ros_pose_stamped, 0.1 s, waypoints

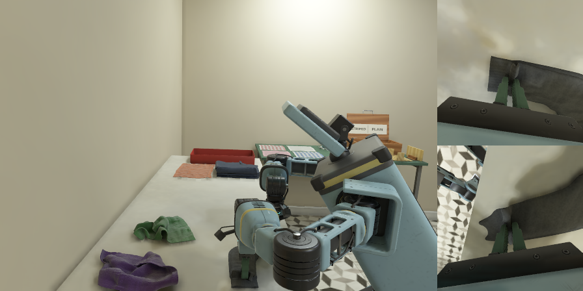R 356 32 24, -1 0 -100, 57 82 -1, 11. L 389 308 23, 0 1 -100, 35 -94 -1, 10. Base. Camera 155 1176 597, 35 -92 -19, -93 -36 3
right_pose: {position: {x: 0.3564, y: 0.0317, z: 0.0237}, orientation: {x: -0.296, y: -0.955, z: 0.003, w: 0.003}}
right_gripper: {position: 0.0109}
left_pose: {position: {x: 0.3893, y: 0.3084, z: 0.0235}, orientation: {x: -0.984, y: -0.176, z: 0.001, w: 0.005}}
left_gripper: {position: 0.0105}
base: {forward: 0.0000, left: 0.0000, turn_left: 0.000}

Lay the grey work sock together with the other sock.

right_pose: {position: {x: 0.3527, y: 0.0261, z: 0.0247}, orientation: {x: -0.297, y: -0.955, z: 0.003, w: 0.002}}
right_gripper: {position: 0.0269}
left_pose: {position: {x: 0.3870, y: 0.3147, z: 0.0245}, orientation: {x: -0.985, y: -0.174, z: 0.001, w: 0.005}}
left_gripper: {position: 0.0271}
base: {forward: -0.0002, left: -0.0003, turn_left: 0.000}
